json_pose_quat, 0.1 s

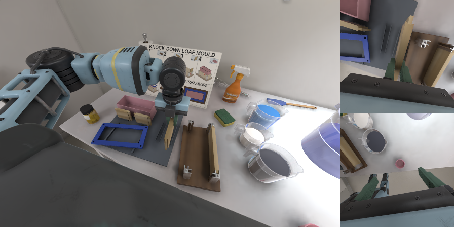R 298 -354 312, 0 0 -100, 0 -100 0, 110. L 420 126 136, 1 1 -100, 12 -99 -1, 14. Base. Head 20 47. Camera 127 27 511, 64 23 -73, 34 -94 0
{"right": {"position": [0.298, -0.354, 0.312], "rotation": [0.000, 1.000, 0.001, 0.001], "gripper": 0.110}, "left": {"position": [0.420, 0.126, 0.136], "rotation": [0.003, -0.998, -0.058, -0.005], "gripper": 0.014}, "base": [0.000, 0.000, 0.000], "head": [0.349, 0.815]}

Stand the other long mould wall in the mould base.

{"left": {"position": [0.402, 0.082, 0.152], "rotation": [-0.001, -0.997, -0.075, -0.006], "gripper": 0.000}}
